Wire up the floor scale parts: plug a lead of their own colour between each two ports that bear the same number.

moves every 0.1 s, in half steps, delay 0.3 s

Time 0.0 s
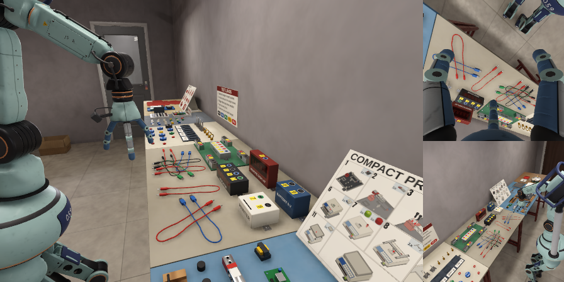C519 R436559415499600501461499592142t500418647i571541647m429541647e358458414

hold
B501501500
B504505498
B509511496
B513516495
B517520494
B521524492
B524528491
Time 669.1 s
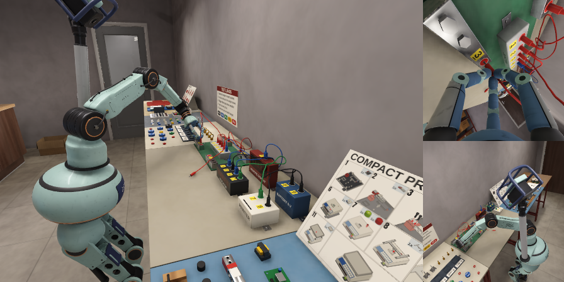C519 R483601567549569448553428454005t500487646i509504645m492504646e421512533

R500506500506500506500
R502510500509502511500m509498496
R502512500511502511500m510497496
R502516500511500511500
R502516500507500509500i491496495
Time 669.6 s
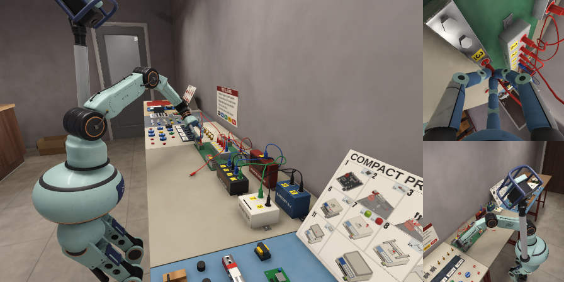C519 R483602567547573450555432452005t500487646i509505645m492505646e421511532

R500520500
R500524500
R500526500
R502530500
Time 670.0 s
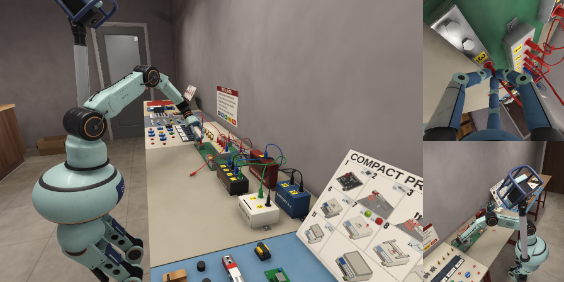C519 R483603567543578454558437448007t500487646i510507646m493507646e422510531

R502532498
hold
hold
hold
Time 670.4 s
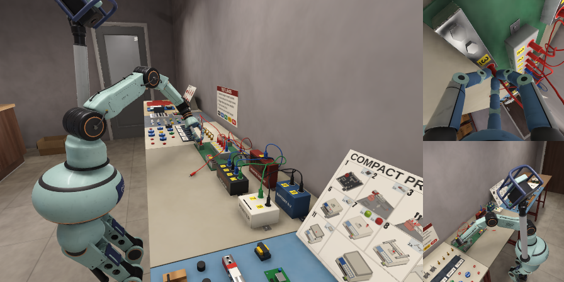C519 R482605568543577453558437448009t500487646i509509646m493510646e422511531

hold
hold
hold
R506516498
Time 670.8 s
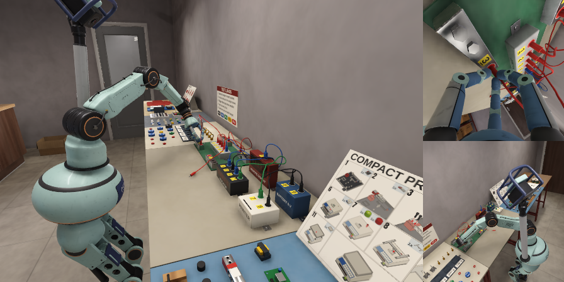C519 R482605568543577453557437448010t500487646i509510646m493510646e422511531

R506508496
R506500496
R506494496
R504494498i491495495
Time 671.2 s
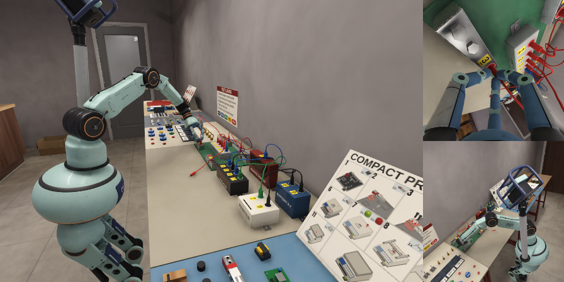C519 R482605567543577453558437448008t500487646i509508646m492508646e422510531

R502494500i492498496m510499496
Ri492500497
R500498500i493501498
Rm509501497
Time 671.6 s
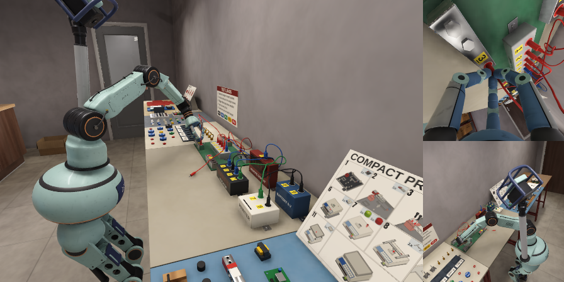C519 R483603567542578454558438448003t500487646i508503645m493503646e423509530

hold
Rt500496500i508506501m492506500
Rt500489500i516511501m483511499
R502498500i518512501m481513499
Ri510506501m489507500
Ri502501501m498501501
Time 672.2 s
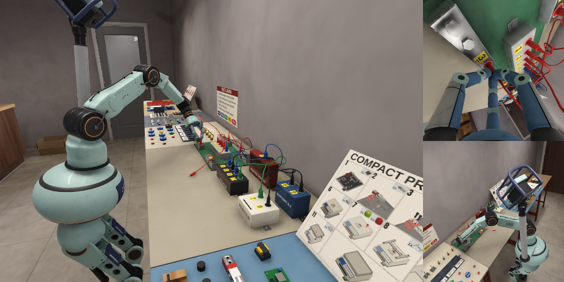C519 R483603567542578454558438448009t500485646i510505645m491505646e423509530

Ri498498500
hold
Rm502499500
hold
